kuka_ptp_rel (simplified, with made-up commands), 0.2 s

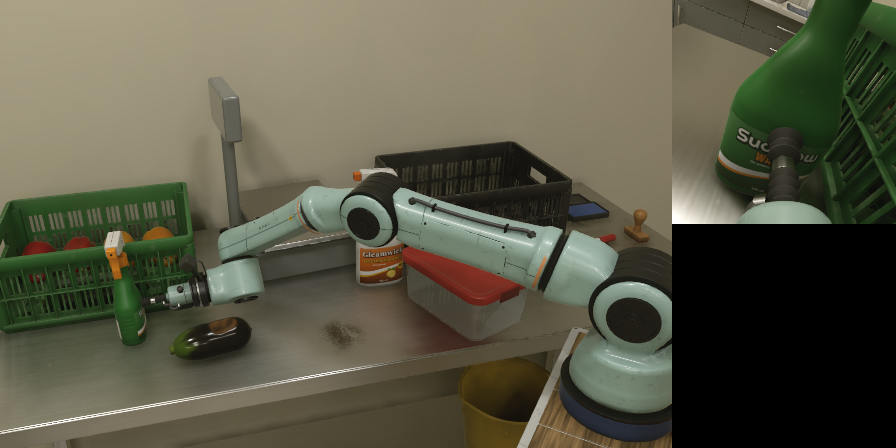R joints -2 78 -6 45 118 53 17, 1109 99 72, 71 70 -9, 61 -55 57, 0. Camera 220 828 777, 46 -76 -45, -86 -51 -2

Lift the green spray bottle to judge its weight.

PTP_REL {A1 0.01, A2 -0.11, A3 0.00, A4 0.04, A5 -0.06, A6 -0.02, A7 0.08}
